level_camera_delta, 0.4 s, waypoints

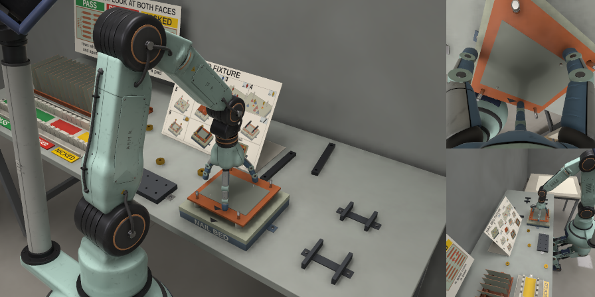R -13 771 944, 0 100 0, 80 0 -61, 142, tips 0 -83 147, 71 41 147, -71 41 147. Base. Camera 853, -2 56 83, 100 4 0

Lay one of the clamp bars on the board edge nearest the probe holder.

R500455500t500501500i499499500m500500500 B500500500
